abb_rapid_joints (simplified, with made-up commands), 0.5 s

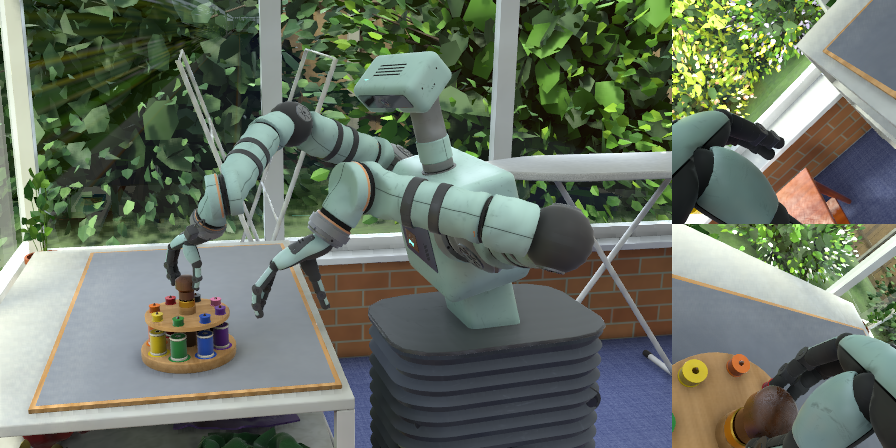R joints 138 13 -117 64 138 -101 152, 593 34 154, 1 0 -100, 61 -80 1, 37, tips 11 13 104, 20 62 105, 5 62 105. L joints -25 103 59 124 110 -82 66, 452 360 212, 0 0 -100, -100 0 0, 81, tips 13 10 103, 18 -89 104, 3 -90 105. Torso joints 141. Base. Camera 651 1472 634, -22 -94 -25, -97 23 0
T_ROB_R: MoveAbsJ [138.2,13.2,-117.5,64.0,138.5,-101.5,151.8], v10, fine, tool0;
T_ROB_R: g_MoveTo 36.5;
T_ROB_R: Set_thumb [11.4,13.3,104.5];
T_ROB_R: Set_index [20.3,62.4,105.1];
T_ROB_R: Set_middle [4.9,62.4,105.3];
T_ROB_L: MoveAbsJ [-24.6,102.9,58.6,124.4,110.4,-81.8,66.2], v10, fine, tool0;
T_ROB_L: g_MoveTo 80.6;
T_ROB_L: Set_thumb [12.7,10.3,103.3];
T_ROB_L: Set_index [17.8,-89.0,104.3];
T_ROB_L: Set_middle [3.4,-89.5,105.3];
Set_torso [140.8];
Set_base [0.0,0.0,0.0];

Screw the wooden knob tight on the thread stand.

T_ROB_R: MoveAbsJ [132.4,31.9,-105.3,87.9,104.0,-77.1,116.4], v200, fine, tool0;
T_ROB_R: g_MoveTo 42.5;
T_ROB_R: Set_thumb [12.4,10.3,104.5];
T_ROB_R: Set_index [20.4,66.4,105.1];
T_ROB_R: Set_middle [4.8,66.3,105.3];
Set_base [-0.1,-0.1,0.0];
